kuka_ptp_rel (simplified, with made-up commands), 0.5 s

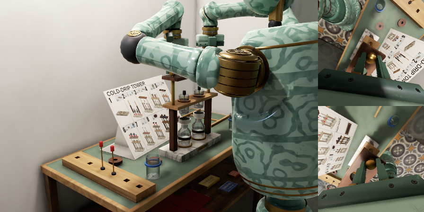R joints 144 47 -123 107 151 -102 125, 451 -246 353, 0 0 -100, -67 -74 0, 27. L joints 106 11 -73 89 149 -137 -119, 455 4 354, 0 -1 -100, 95 31 0, 27. Torso joints 301. Base. Camera -297 960 564, 63 -73 -27, -76 -65 -2

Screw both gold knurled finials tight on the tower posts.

R: PTP_REL {A1 5.65, A2 -3.09, A3 -7.70, A4 -0.10, A5 1.50, A6 5.40, A7 43.21}
R: GRIP(0.3)
L: PTP_REL {A1 -4.03, A2 -2.01, A3 5.69, A4 -0.55, A5 4.83, A6 -11.67, A7 -38.71}
L: GRIP(17.1)
SET_torso({t1 -1.7})
